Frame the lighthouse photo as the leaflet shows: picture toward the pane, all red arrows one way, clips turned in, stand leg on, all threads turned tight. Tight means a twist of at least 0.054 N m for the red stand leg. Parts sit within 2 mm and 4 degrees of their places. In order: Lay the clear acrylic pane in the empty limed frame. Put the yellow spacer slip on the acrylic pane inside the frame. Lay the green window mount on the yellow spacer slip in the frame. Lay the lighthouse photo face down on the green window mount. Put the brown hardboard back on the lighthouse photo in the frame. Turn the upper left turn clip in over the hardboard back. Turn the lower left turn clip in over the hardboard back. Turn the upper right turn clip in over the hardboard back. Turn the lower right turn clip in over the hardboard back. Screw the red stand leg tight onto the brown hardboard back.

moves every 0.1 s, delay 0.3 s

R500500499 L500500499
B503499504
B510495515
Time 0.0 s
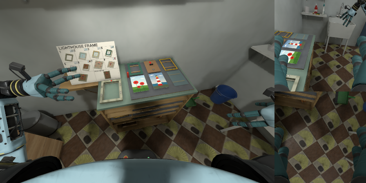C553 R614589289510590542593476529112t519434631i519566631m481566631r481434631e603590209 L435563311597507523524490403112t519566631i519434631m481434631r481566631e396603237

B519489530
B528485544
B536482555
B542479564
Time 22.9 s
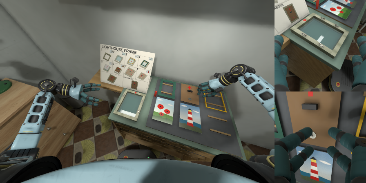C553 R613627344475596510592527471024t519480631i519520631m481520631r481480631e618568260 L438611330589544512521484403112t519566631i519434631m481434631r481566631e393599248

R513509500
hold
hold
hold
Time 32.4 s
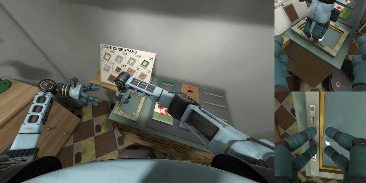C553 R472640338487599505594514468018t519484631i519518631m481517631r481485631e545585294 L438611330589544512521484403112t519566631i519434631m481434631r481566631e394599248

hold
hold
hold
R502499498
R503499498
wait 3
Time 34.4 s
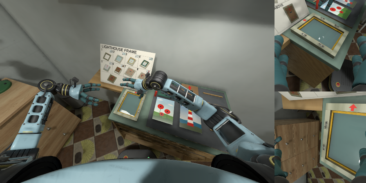C553 R493612342439569539569570485112t519422624i519577625m481577625r481423624e584592283 L438610330589543512521484403112t519566631i519434631m481434631r481566631e394599248

R577502521495501491500
R573510519487501480500
R564517518479500469500
R556523516474500460500
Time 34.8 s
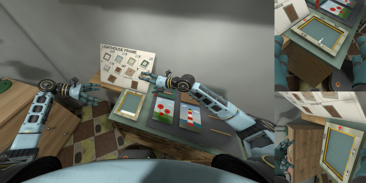C553 R518607349430554547558581494112t519422624i519578624m481578624r481422624e606586267 L438610330589544512521484403112t519566631i519434631m481434631r481566631e394599248

R550531515471500456500
R545537514471501455500
R539543511476501462500
R532544508482500470500
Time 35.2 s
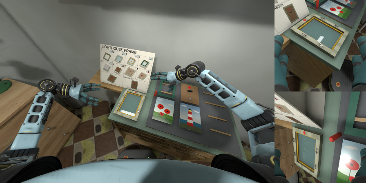C553 R541614355455584529583552478112t519422624i519578624m481578624r481422624e608578272 L438610330589544512521484403112t519566631i519434631m481434631r481566631e393599248

R522538504489500481500
R514527502
R507515500
R503507499500500498500
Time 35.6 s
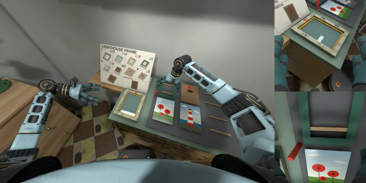C553 R555630358494600503595507469112t519422624i519578624m481578624r481422624e595575287 L438611330589544512521484404112t519566631i519434631m481434631r481566631e394599247

R501502499
hold
hold
R500505499
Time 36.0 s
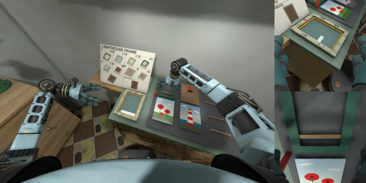C553 R557635358500600500595500469112t519422624i519578624m481578624r481422624e592576290 L438610330589544512521484403112t519566631i519434631m481434631r481566631e394599247

R500511499
R500517499
R500518499
R501517499
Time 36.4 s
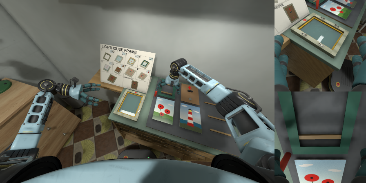C553 R557636358500600500595500469112t519422624i519578624m481578624r481422624e591576290 L438610330589544512521484403112t519566631i519434631m481434631r481566631e394599247

R500514499
hold
R500503499
hold
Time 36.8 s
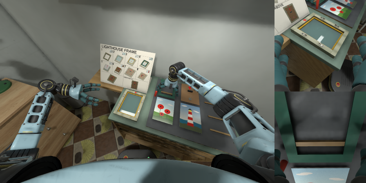C553 R557642358500600500595500469112t519422624i519578624m481578624r481422624e590578290 L438610330589544512521484403112t519566631i519434631m481434631r481566631e394599247

Rt500506504i500493504m500493504r500506504
Rt500512507i500488507m500487507r500512507
R500499499500501500500
Rt500503501i500495502m500494502r500505502
R501501499t500504501i500492503m500492503r500506502
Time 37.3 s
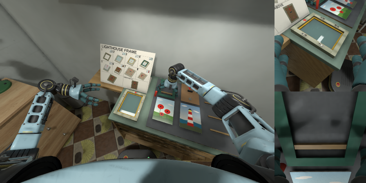C553 R557644358500600500595500469112t519423625i519577625m481577625r481423624e589579289 L438610330589544512521484403112t519566631i519434631m481434631r481566631e394599247

R501501499
hold
hold
R501494499
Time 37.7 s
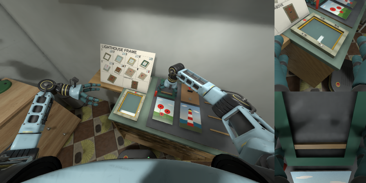C553 R557644359500600500595500468112t519428628i519572628m481571628r481428627e589579290 L438611330589544512521484403112t519566631i519434631m481434631r481566631e394599248

R502486500
R502471501
R500457500
R492446496499500500500
R481443491498500500500
R468449484496500500500
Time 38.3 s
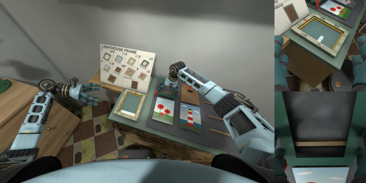C553 R557640359500600500595500468112t519428628i519571628m481571628r481428627e590577290 L438610330589544512521484403112t519566631i519434631m481434631r481566631e394599247

R457458479495501500500
R448470474495501500500
R443479472495501500500e477495514
R440489470495500500500e476491515
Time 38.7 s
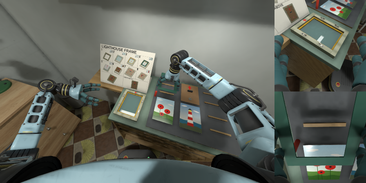C553 R552621357500600499595500468112t519428628i519571628m481571628r481428627e591572292 L438610330589544512521484403112t519566631i519434631m481434631r481566631e394599248

R439496469495501500500e473492515
R439503469495501500500e470498512
R439508469495501501500
R441512470496500501500
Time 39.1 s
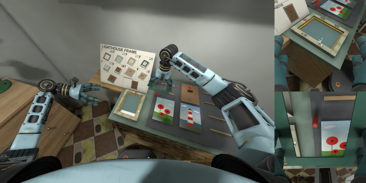C553 R533613348500600493594498467112t519428628i519571628m481571628r481428627e585570296 L438611330589544512521484403112t519566631i519434631m481434631r481566631e394599247

R442516470496500501500
R444521470497500501500t500509504i500488504m500489504r500513505
R446525471497500501500t500502502i500500501m500500501r500501502
R458524477m500502500
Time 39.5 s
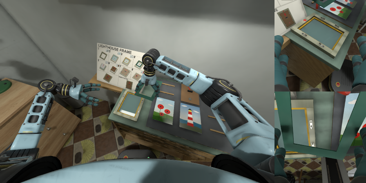C553 R512615337500599488594495466112t519431629i519568630m481567630r481431629e574570300 L438611330589544512521484403112t519566631i519434631m481434631r481566631e394599247

R475515486499500501500r500496499
hold
hold
hold
